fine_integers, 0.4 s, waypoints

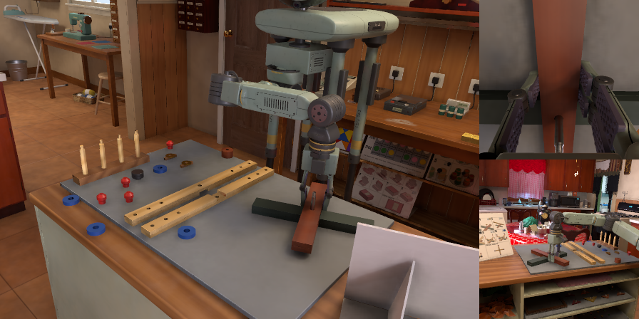R 576 419 43, 0 0 -100, -47 88 0, 43. Base. Camera 1354 914 556, -64 -65 -41, -72 69 4
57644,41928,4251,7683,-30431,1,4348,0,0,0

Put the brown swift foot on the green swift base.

57628,41948,3501,7705,-30460,-2,3374,-4,-12,-2
